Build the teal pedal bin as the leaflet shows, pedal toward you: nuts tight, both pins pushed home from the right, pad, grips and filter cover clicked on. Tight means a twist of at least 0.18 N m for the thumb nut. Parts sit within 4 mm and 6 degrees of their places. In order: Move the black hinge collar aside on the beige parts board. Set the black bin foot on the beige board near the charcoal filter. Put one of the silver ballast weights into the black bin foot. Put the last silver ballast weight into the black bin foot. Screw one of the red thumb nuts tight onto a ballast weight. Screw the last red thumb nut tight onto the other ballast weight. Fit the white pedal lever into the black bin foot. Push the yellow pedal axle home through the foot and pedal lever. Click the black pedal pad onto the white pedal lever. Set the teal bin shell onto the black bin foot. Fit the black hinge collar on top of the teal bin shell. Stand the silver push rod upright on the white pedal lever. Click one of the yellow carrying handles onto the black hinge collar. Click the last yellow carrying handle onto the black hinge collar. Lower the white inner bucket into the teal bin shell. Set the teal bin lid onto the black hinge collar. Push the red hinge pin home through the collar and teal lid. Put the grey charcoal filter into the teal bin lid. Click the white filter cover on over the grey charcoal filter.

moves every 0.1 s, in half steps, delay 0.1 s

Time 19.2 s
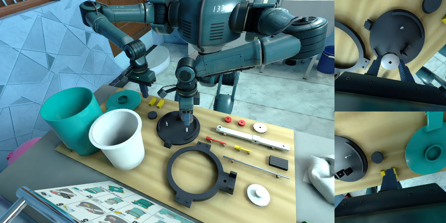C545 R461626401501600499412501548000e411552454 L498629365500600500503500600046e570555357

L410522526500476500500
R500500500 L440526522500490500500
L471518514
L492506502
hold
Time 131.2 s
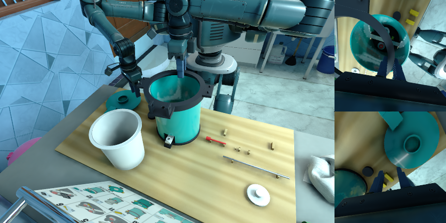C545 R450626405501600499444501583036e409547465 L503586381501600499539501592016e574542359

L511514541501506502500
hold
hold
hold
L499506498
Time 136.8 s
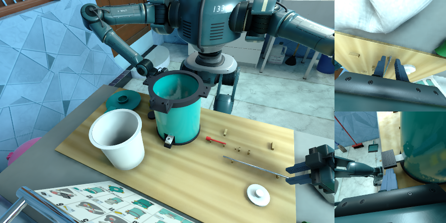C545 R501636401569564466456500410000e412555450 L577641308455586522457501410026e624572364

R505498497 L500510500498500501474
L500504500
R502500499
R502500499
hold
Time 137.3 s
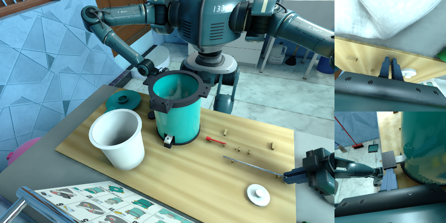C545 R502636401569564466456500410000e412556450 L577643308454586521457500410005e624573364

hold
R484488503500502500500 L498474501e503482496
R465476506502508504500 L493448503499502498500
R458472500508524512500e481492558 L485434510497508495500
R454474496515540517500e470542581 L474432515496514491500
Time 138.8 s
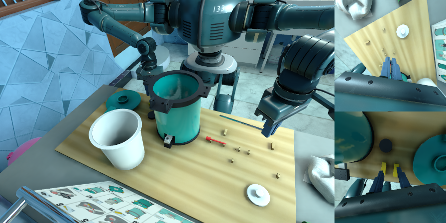C545 R471633407498599488403501525036e413552449 L551594320501600498407500462005e612543362

R536532492517530494500 L440424518467546491500
R522514494507514497500 L436420520467546496500
L436420520466546499500
R502500499 L435422518466546503500
L434420519467546505500
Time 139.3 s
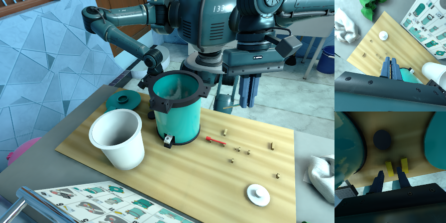C545 R476639405501600500410501544036e416555442 L534572325498594465400501506005e606532364

L434420521466546508500
L433418523468546511500e498472514
L433418526469546513500
L432418529470546517500
L429422532471548518500
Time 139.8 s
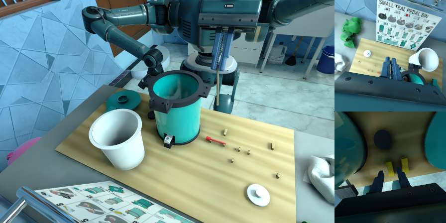C545 R476639405501600500410501544036e416555442 L515550331470577444412501548005e604526367

L426426536473546522500
L418432542476544523500
L415446545479538521500e477496498
L416472543486528518500e465496497
L427500533493518512500e462500494
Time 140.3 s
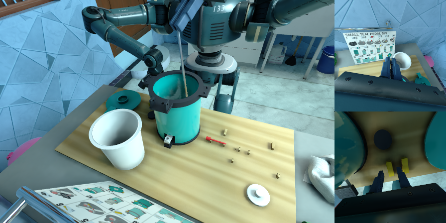C545 R476639405501600500410501544036e416555442 L493532342435555447438502578005e599525366

L451530517496510506500
L476542505
R500500500 L494526501
hold
L500500500
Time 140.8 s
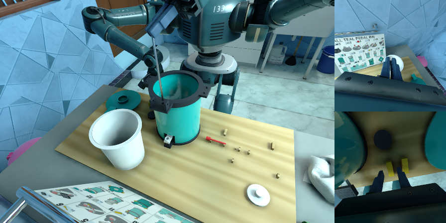C545 R476639405501600500410501544036e416555442 L484538345430551450443501582005e595527365

hold
R500502500500502500500 L502502499
R500512500500504500500 L504504500502500504500
R500522500500506500500 L506508499503500507500
R502528499 L504510498
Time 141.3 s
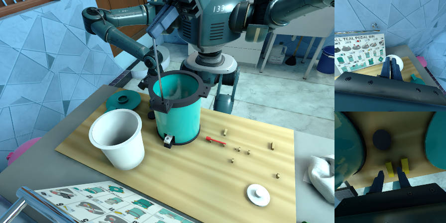C545 R476641405501600500411501546036e417556441 L485539345429550451443499582005e597528364

R500526500 L501510497
R498518501 L500514500
R500508500500500500464 L499518503
L500522500
L500528500
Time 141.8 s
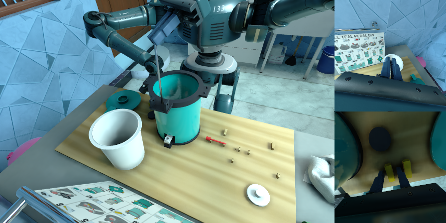C545 R476645405501600500411501546026e417559440 L485543345428549451443498582005e597530363

L500540500
L500552500
L500562500e503520492
L499564503
L499560503
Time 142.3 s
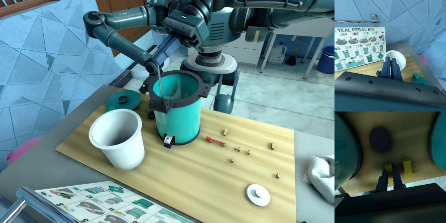C545 R476645405501600500411501546015e417559440 L484558345428549451443498582005e598536361

L500552500
L500528500
hold
hold
hold
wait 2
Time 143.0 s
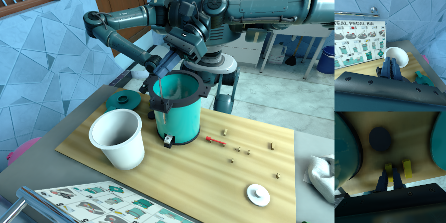C545 R476645405501600500411501546015e417559440 L484565345428550451443498582005e598539359

hold
L502498499
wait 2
L500518500
L500536500
L500544500e499518494
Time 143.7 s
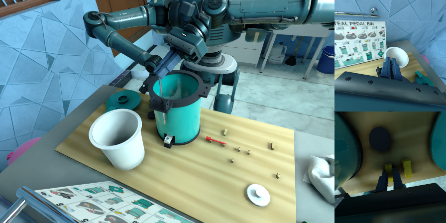C545 R476645405501600500411501546015e417559440 L485567345428550451443499582005e598541359

L501544502e497516495
L499544503e495520494
L500546500
L500544500
L500542500
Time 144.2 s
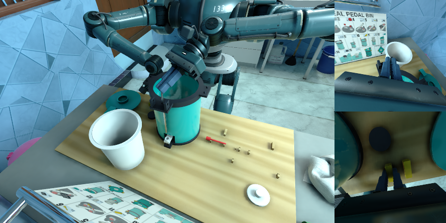C545 R476645405501600500411501546015e417559440 L484580345428549451443498582005e597547357

L500532500
L500522500
L500514500
L500512500
hold
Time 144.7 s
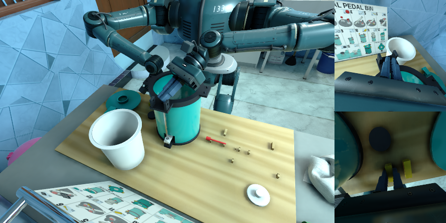C545 R476645405501600500411501546015e417559440 L484587345428549451442498582005e596552356

hold
hold
L500502500500500500510
L500502500500500500509
hold
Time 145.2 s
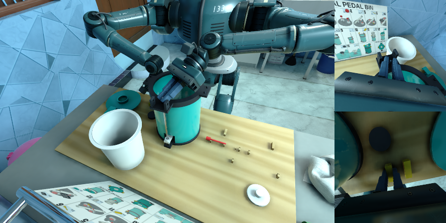C545 R476645405501600500411501546015e417559440 L484587345428549451442499582015e596552356

hold
R500490500 L501488502e504484503
R498472501 L506470504
R497444504 L520460504501500497500
R498416505e492450526 L537460498504498494500
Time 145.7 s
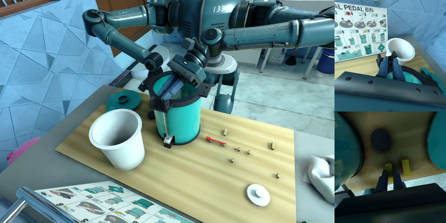C545 R476639406501600500411501547015e416555443 L486582346429550451442499582014e599548357

R503394505e496440529 L559480485512494483500
R508386503e500440527 L585512468524490466500
R513384496e510442515 L598540459534488455500
R521384488502498499500e518444505 L597558458538488450500
R528386480e525446492 L595570458542488449500
